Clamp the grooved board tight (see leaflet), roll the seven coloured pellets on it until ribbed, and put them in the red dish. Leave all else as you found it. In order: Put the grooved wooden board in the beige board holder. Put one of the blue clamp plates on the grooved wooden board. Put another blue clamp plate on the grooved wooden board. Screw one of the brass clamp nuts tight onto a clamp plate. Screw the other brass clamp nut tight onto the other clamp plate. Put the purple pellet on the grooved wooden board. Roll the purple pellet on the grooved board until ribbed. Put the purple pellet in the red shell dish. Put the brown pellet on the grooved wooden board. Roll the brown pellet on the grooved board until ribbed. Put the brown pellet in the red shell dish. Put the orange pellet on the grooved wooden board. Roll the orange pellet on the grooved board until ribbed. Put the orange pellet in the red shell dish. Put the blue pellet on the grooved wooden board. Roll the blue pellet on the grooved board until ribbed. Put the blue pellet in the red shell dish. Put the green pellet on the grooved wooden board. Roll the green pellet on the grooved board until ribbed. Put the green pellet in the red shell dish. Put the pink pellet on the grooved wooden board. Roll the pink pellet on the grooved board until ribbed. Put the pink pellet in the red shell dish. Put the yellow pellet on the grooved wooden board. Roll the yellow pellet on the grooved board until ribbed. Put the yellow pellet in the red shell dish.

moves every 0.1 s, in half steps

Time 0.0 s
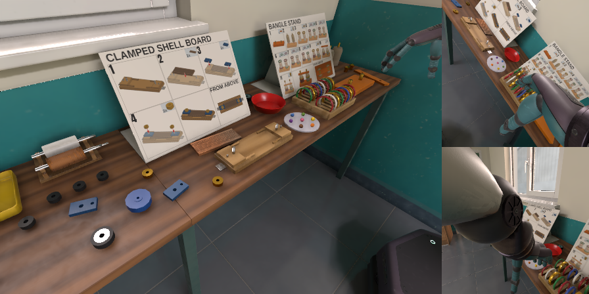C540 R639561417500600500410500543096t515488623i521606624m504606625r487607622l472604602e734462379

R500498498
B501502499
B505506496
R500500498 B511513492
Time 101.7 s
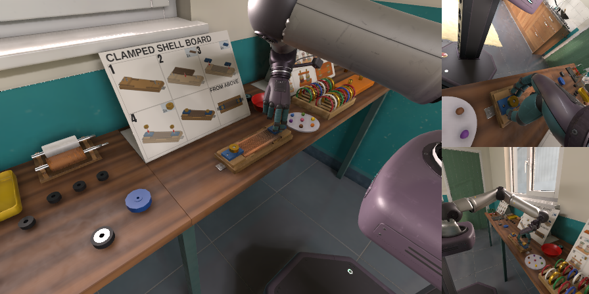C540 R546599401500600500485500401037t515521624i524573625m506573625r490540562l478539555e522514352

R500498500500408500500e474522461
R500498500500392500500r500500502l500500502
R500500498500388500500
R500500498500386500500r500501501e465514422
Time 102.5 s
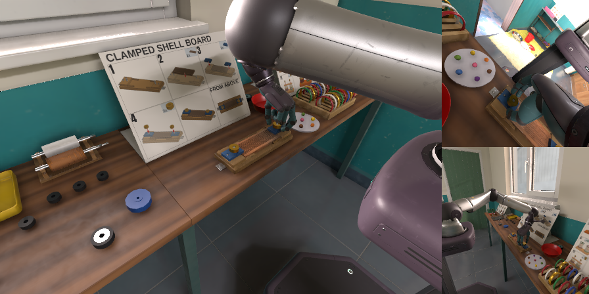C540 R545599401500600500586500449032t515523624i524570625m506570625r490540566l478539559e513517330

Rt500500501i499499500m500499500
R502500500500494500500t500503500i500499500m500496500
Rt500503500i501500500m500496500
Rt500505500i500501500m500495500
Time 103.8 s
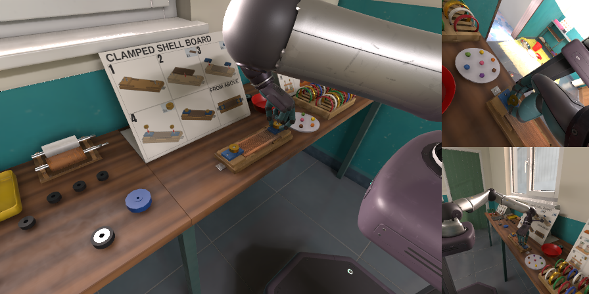C540 R545599401500600500590500457019t515530624i524565625m506564625r490540560l479539554e513517328

Rt502520494i498490497l500500498
R502498499502510500500t502518494i499491497m500492497r500501498l500501498
R502498499502544500500m500493497
R502498500500578500500t502517495r499501499
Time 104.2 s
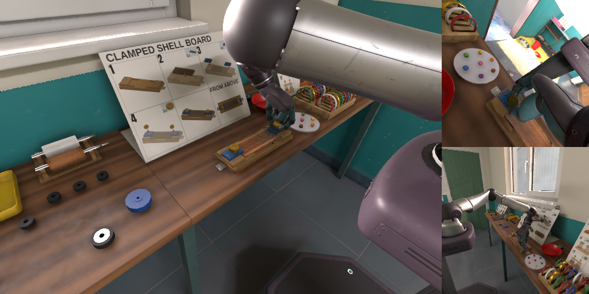C540 R545599401500600501587500451019t515530624i524565625m506563625r491541558l479540552e513517329

R504498501500602502500t502516495i498492498r499501499l500501499e525506586
R504498501500612502500t504518494i498491497
R504498501500614502500t507520493i498491497m500491496r500501499l500501499
R504498501500616502500t510522492i498490497m500489496r500501499e534492574
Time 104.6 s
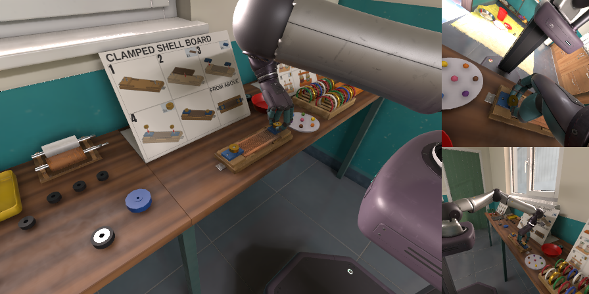C540 R545600401500600501545501411017t508532623i524564625m506563624r490542557l478541551e517517343

R506498501500616502500t512522493m500491497
R506496501500606502500t515521493i497488496r500501499
R510496502498572500500t515518494i498489497m500496498
R512496501498538500500t510516495i498490498m500494498
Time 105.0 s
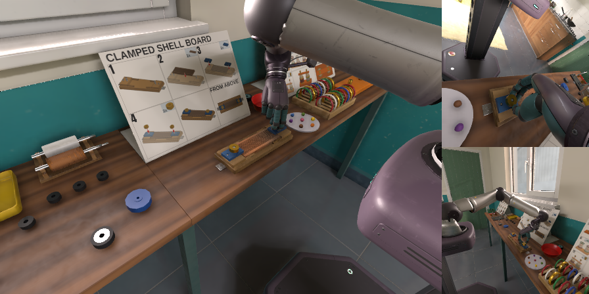C540 R544600401500600500489500401011t506535622i524564625m506558623r490542556l478541551e521515351

R510496500500514500500t511514497m500496499
Rt511511498i498492498m500497499
Rt512508499i498493498m500498499
R510498500t511505500i499495499m500499500
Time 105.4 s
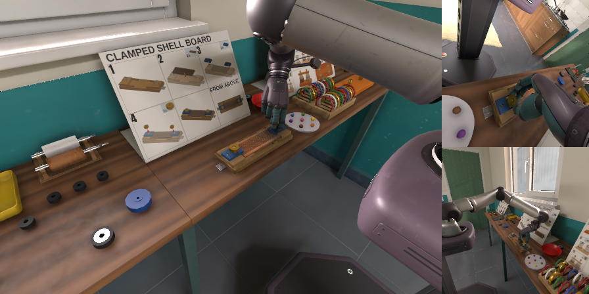C540 R544599401500600500483500401010t504536622i524564625m506559624r490543556l478541551e522514352

Rt510502500i499497499m500502500r500500501l500500501
Rt509495501i499503500m500508501r500500503l500499503
R510498500t508488502i500508500m500513502r500498508l501498507
Rt508488501i500508500m500512501r500498505l500498505
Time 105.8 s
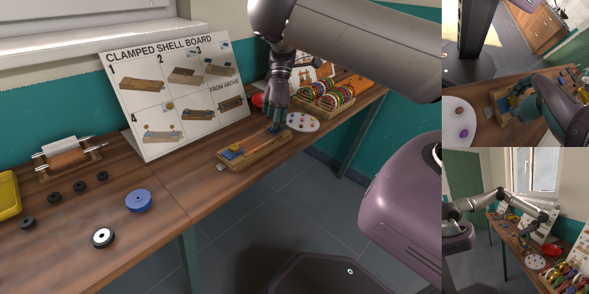C540 R545599401500600500482500402027t511527624i524569626m506569625r490541561l479540555e522514352

Rt507489501m500508501r500499503l500499503
Rt504494500m500503500r500500502l500500502
Rt501498500
Rt499501500r500500502
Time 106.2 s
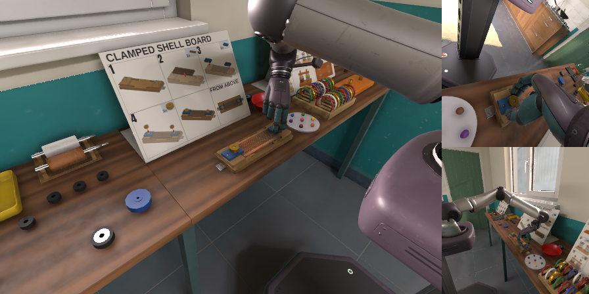C540 R545599401500600500482500402039t516519624i524573626m506573626r490541564l478539558e522514352

R502486499500498500500r500500502l501500501e497502495
R502470499500492500500l501500501
R502460499500474500500
R502460500500450500500
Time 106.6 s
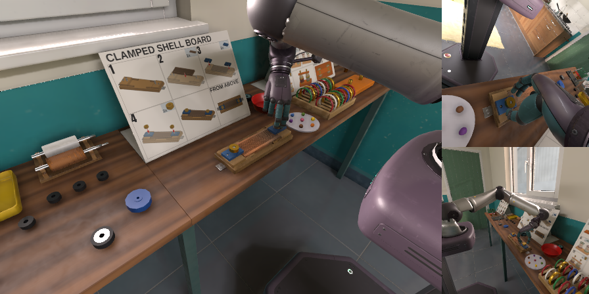C540 R545595401500600500490500400038t515520624i524573626m506573626r490541565l479539559e522513351

R502468500500432500500
R500476500500424500500e482498463
R500482498500432500500e482504465
R502486499500444500500
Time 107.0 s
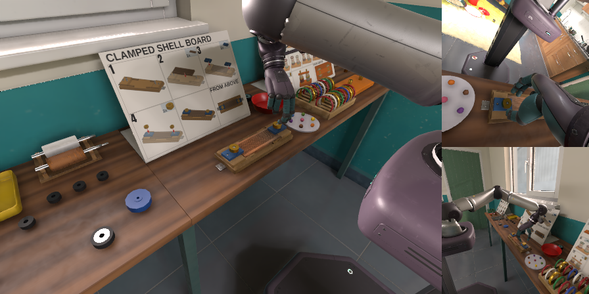C540 R545591401499600500526500403038t515520624i524573626m506573626r490541565l479539559e519512345

R502490500500464500500
hold
R502498500
R502500499500498500500
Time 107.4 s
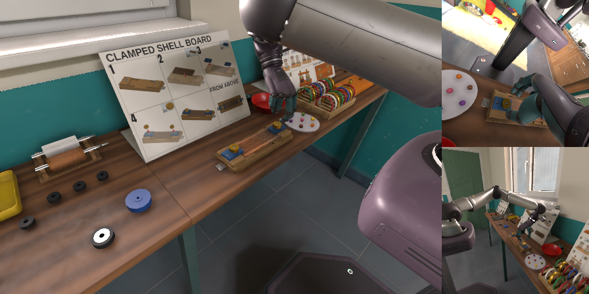C540 R545590401499600500541500409038t515520624i524573626m506573626r490541565l479539559e518512343

R502500499
hold
Ri499501500
Rt500495501i499507501m500494497
Rt500484502i496518502m499481484
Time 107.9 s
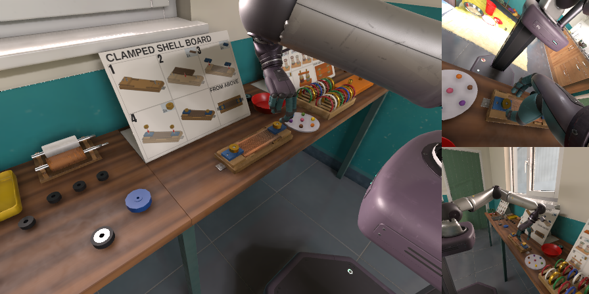C540 R545590401500600500541500409041t515518625i523577626m506570624r490541565l479539559e518512343

Rt500476500i495523500m499471464
Rt500475498i493521498m500478457
Rt500482497i494516496m501490467
Rm501498487
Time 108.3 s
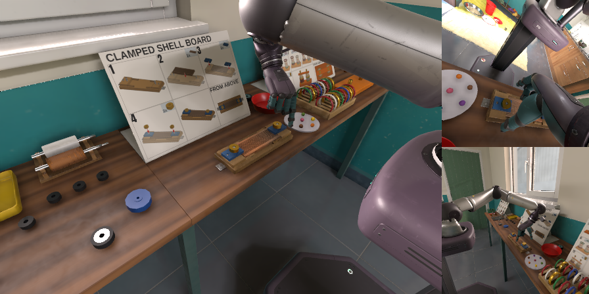C540 R545590401500600500541500409068t515490624i516604624m506544578r490541565l479539559e518512343

Rt500496499m501500494
Ri500501500
R504500501500494500500t500501500i500499500
R511500507500478500500t500510503i500490503m500500498r500500499l500500499
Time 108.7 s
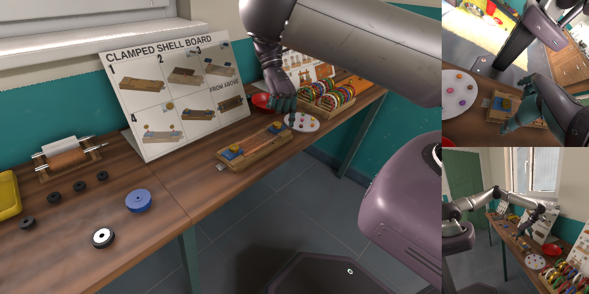C540 R545590401500600500542500409070t515489623i515605624m506544574r490541565l479539559e518512343

R519502515500458498500t500506501i500494501m499500500r500499501l500500501
R527506523500434500500t500507501i500491501
R534508529500414500500t500509499i500490497l500500501e485510468
R539510534500400500500t500510496i500488493e482508455
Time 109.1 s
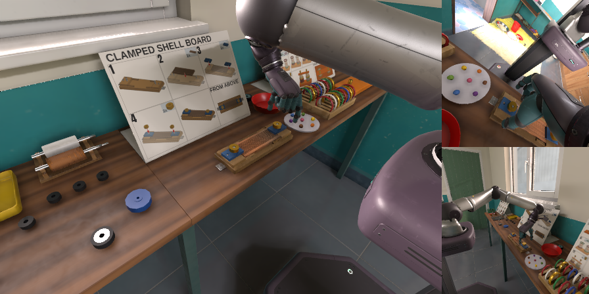C540 R550592405499600500573500431052t515501625i515591624m506544574r490540566l479539560e517512340

R543512537500392498500t500510492i500487485m501500500e480508446
R545514537500388498500t500511485i501488485e483498442
R543518535500386498500t501510485i502490489e487492443
R543524535502386499500t501512489i501490496e492482449
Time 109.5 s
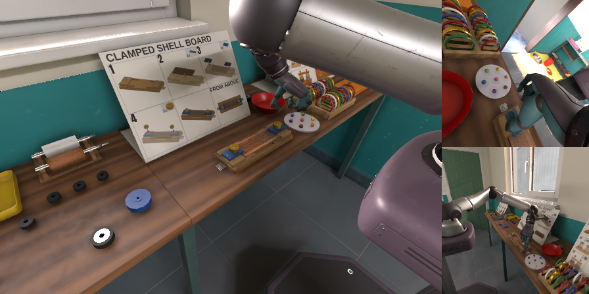C540 R556594411499600499599500487030t516515609i516575608m506544574r490540566l479539560e514512331

R540530532502388499500t501512495i501490499e498474458
R536540529502394499500t501510499i500495500e505468479
R531546526502404499500t501509500i500495500e511466498
R524548518502422500500t500498500i501497499m500500499r500501499l500500499e513468513
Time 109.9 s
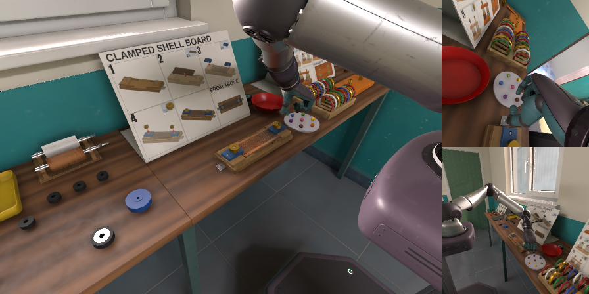C540 R561601416500600499589500545013t517527607i517567608m507544574r490540566l479539560e515507327

R518544512502442500500t499494500i500499500m499500500e513474522
R511528507502466500500t500500499i500498500e510484519
Rt501503500
Rt501504500r500500501
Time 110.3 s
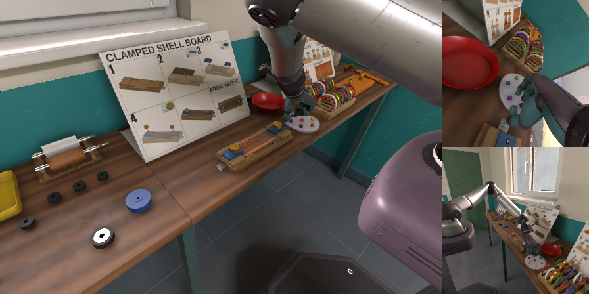C540 R563606417500600500578500562014t517526606i517565608m506544574r490541565l479539559e517504330

R502500499t501504500l500500501
Rt500505498i501494497m501500499r500500499l500500499
Rt500501500i500499500m501500500r500499500l501500500
R503508505t500502499i500497499r500500499
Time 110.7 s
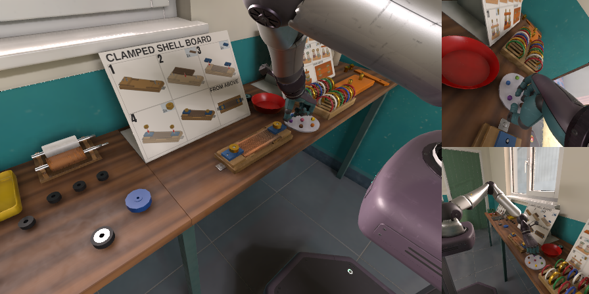C540 R563606417500600500578500562009t517529606i518562607m507543574r490540566l479539559e517504330

R505516512t500500501i499503502m500500501r500500501l500500501
R505526514i500502501
R506530510t500501501i500499501
R503524503t500505500i501495500
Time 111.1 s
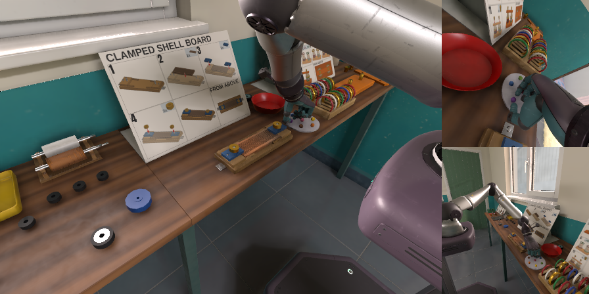C540 R563610419500600500579500562008t517530607i518563608m506543574r490540566l478539560e517506333

R502514500
R502504500t500501499i500499499
Rt500500499i500499499m500500498r500500498l501500499
Rt500501500m499500500r499500500l501500500
Rt500499500i500498500m500500499r500500499l500500499
Rt500499500i500498500m500500498r500500498l500500498
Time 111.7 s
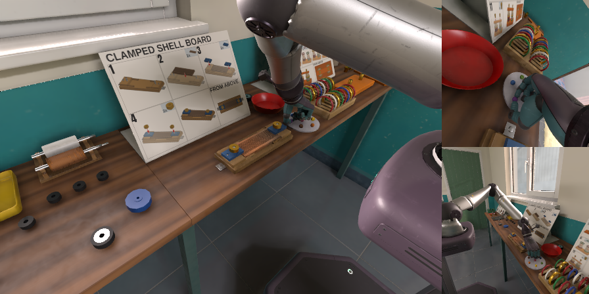C540 R563611419500600500579500562002t517534606i518559607m506543574r490540566l479539559e516507334

R502496500t500499500
R502492500m500500498
R502486500i500499500r500500499l500500499
R502468499t500501500m500500499
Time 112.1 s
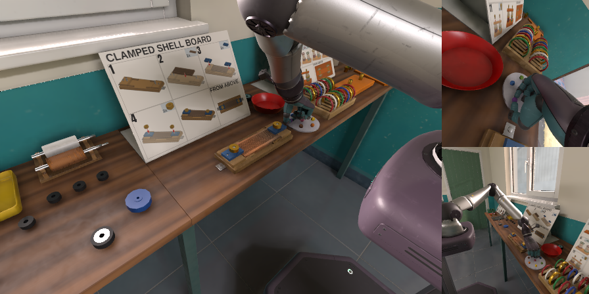C540 R563611419500600500579500562003t517533606i518558607m506543571r490540563l479539557e516507333

R500448498500496500500i500499500
R489430487500474500500
R475424476500442500500t500501500i500499500r500501499
R462438462500410500500
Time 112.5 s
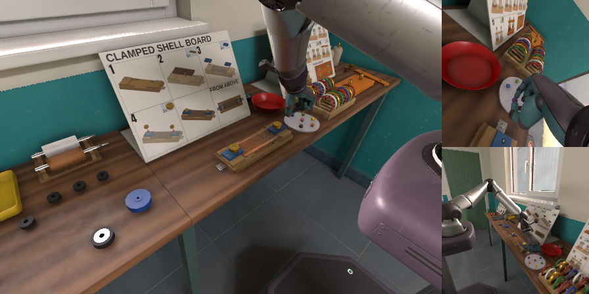C540 R562601418500600500570500571001t517534606i519557607m506543571r490540563l478539557e520496329

R453460454500390500500i500499500
R448482451500380500500
R444490450500374500500
R440492451501374502500r500500501e687402598
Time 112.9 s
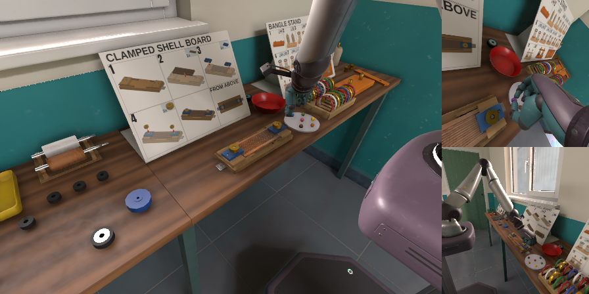C540 R554596410501600499514501599001t517534606i519556607m506543570r490541562l478539557e543470337

R438492450501372502500m500500501l501500501e677434593
R438494450501376504500e661462585
R442496451499380504500m500500502r500499501e649482581
R449496455499390504500e633496573
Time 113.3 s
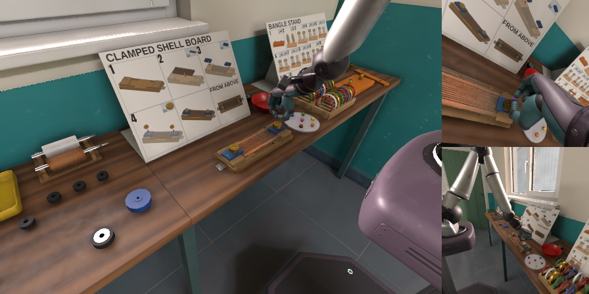C540 R544596402501600501446500584000t517534606i519556607m506543571r490541563l479539558e568461351

R458498461499404504500r500500501l500500501e617506563
R465500465498416501500e609516561
R471504468498424501500e597524558
R469502474498428501500m500500501r500500501e553522543
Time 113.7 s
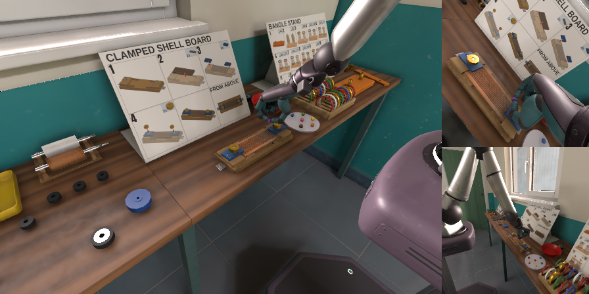C540 R537595395500600501411500545000t517534606i519556607m507543572r490541564l479539558e586462360

R471504475500428502500e494518523
R470506472498426500500e449514506
R464510463499414498500e433518507
R459512457499400498500
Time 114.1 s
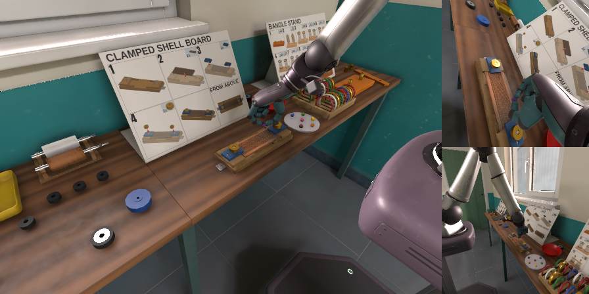C540 R531596391500600501400499504000t517534606i519556607m507543573r490541565l479539559e583465363

R457524455499390498500
R458536459498390500500
R469548468500412500500
R480552481500442500500
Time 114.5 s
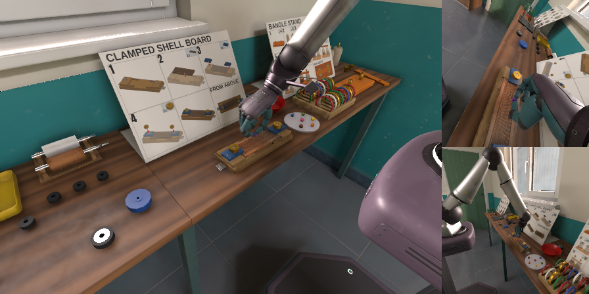C540 R524601384500600500416500446000t517534606i519556607m507543573r490541565l479539559e571472368

R492542490500472500500
R497524495
hold
hold
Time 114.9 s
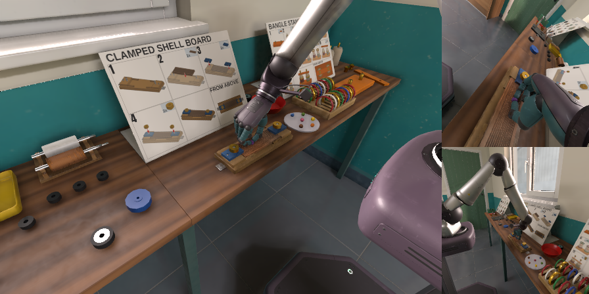C540 R523606383500600500423500436000t517534606i519556607m507543573r490541565l479539559e568477371

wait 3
Ri500501500
Rt500498500i499503500m500500501l500500501
Ri499505500r500500501
Rt500498500i499505500
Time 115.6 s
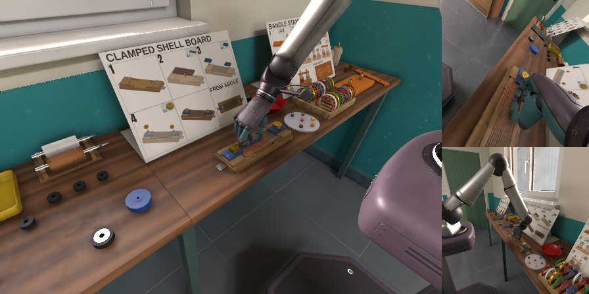C540 R523606383500600500423500437004t517533606i518560607m507543574r490541566l479539559e568477371

hold
hold
R500492498
R500480498t500502500i500498500
R497476495i500498499
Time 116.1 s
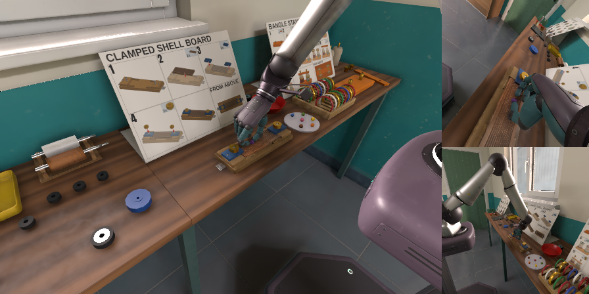C540 R522605383500600500423500437005t517533606i518562608m507543574r490541566l479539560e568476370

R493478494t500500501i500499500
R492488492t500503500i500496500
R492496492
R496506493i500496500
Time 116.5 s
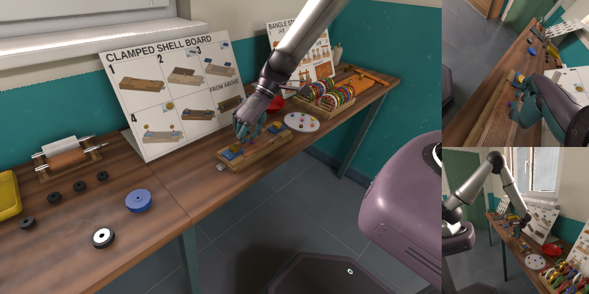C540 R521603382500600500423500437001t517535606i518559608m507543574r490541566l479539560e567475368

R499514498t500501500i500499500
R511516507t501503498i501495498m500500499r500500499l500500499e507514516
R526510521t500500501i500499500m500501500r499500500l501500500e514510518
R544504533t501503498i501495498m500500499r500500499l500500499e523506518
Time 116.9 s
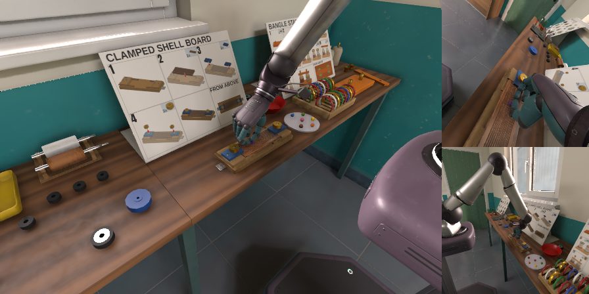C540 R522605383500600500423500437000t518538605i519555607m507543573r490541565l479539559e568476370

R554500542t500498501i500501501m500500501r500500501l500500501e525506516
R556500542t500503499i500496499m500500499r500500499l500500499e525506516
R552498541t499499501i499503501
R530498521i499503501m500500501r500500501l501500500
